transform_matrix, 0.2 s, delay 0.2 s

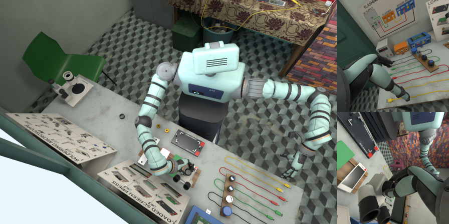R 555 17 191, 28 46 -84, -87 50 -1, 25, tips 15 22 107, 18 61 107, 2 59 109. L 405 433 229, 5 -31 -95, -100 -10 -2, 81, tips 13 10 103, 18 -89 104, 3 -90 105. Base. Camera 731 30 1159, -43 -19 -89, -31 95 -5
right matrix: -0.413 -0.867 0.278 0.555 -0.735 0.497 0.461 0.017 -0.538 -0.014 -0.843 0.191; gripper: 0.025; thumb: 0.015 0.022 0.107; index: 0.018 0.061 0.107; middle: 0.002 0.059 0.109
left matrix: 0.084 -0.995 0.051 0.405 -0.947 -0.096 -0.308 0.433 0.311 -0.023 -0.950 0.229; gripper: 0.081; thumb: 0.013 0.010 0.103; index: 0.018 -0.089 0.104; middle: 0.003 -0.090 0.105
base: 0.000 0.000 0.000

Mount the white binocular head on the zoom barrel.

right matrix: -0.410 -0.868 0.281 0.553 -0.737 0.496 0.458 0.019 -0.537 -0.019 -0.843 0.193; gripper: 0.010; thumb: 0.014 0.053 0.097; index: 0.018 0.045 0.104; middle: 0.003 0.045 0.104
left matrix: 0.085 -0.995 0.053 0.404 -0.946 -0.097 -0.310 0.435 0.313 -0.024 -0.949 0.229
base: -0.004 -0.024 -0.136
